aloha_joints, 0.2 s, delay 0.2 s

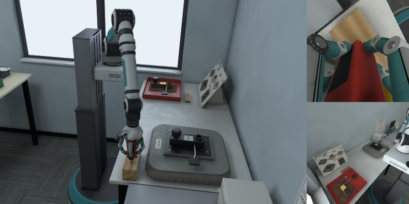R joints 69 48 101 -2 28 -157, 250 -506 138, 0 -5 -100, 0 100 -5, 36, tips 0 -30 145, 27 -10 146, 13 20 144, -8 23 144, -24 -4 144. Torso joints 826. Base. Camera 393 -1548 948, -4 89 -45, 100 8 5
[1.204, 0.845, 1.766, -0.035, 0.488, -2.741, 0.23, 0.000, -0.030, 0.145, 0.027, -0.010, 0.146, 0.013, 0.020, 0.144, -0.008, 0.023, 0.144, -0.024, -0.004, 0.144, 0.826, 0.000, 0.000, 0.000]

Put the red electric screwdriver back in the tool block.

[1.204, 0.848, 1.760, -0.034, 0.492, -2.741, 0.23, 0.000, -0.031, 0.145, 0.028, -0.010, 0.146, 0.013, 0.020, 0.145, -0.008, 0.024, 0.144, -0.025, -0.004, 0.145, 0.826, 0.000, 0.000, 0.000]
